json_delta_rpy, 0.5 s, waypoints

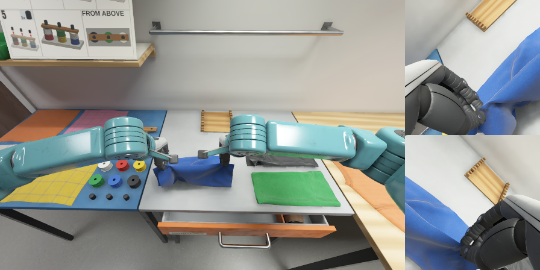R 472 -70 875, -11 1 -99, 99 -1 -11, 0, tips 16 44 122, 21 55 125, 5 54 124. L 460 126 875, -12 0 -99, -99 2 12, 0, tips 16 -42 122, 21 -57 125, 4 -57 124. Base. Head 0 45. Camera 179 0 1293, 71 0 -71, 0 -100 0

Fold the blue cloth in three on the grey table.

{"right": {"position": {"x": 25.0, "y": 0.1, "z": -17.1}, "rotation": {"roll": -0.2, "pitch": 5.7, "yaw": 0.0}, "thumb": {"thumb_x": 1.1, "thumb_y": 9.6, "thumb_z": -3.8}, "index": {"index_x": -1.4, "index_y": -7.8, "index_z": -3.1}, "middle": {"middle_x": 0.1, "middle_y": -1.8, "middle_z": -0.9}}, "left": {"position": {"x": 24.4, "y": -0.6, "z": -16.9}, "rotation": {"roll": 0.1, "pitch": 5.4, "yaw": 0.0}, "thumb": {"thumb_x": 0.2, "thumb_y": -9.5, "thumb_z": -3.7}, "index": {"index_x": -0.8, "index_y": 7.5, "index_z": -2.7}, "middle": {"middle_x": 0.1, "middle_y": 1.9, "middle_z": -0.8}}, "base": {"forward": 0.1, "left": 0.0, "turn_left": 0.0}, "head": {"pan": 0.1, "tilt": 0.0}}
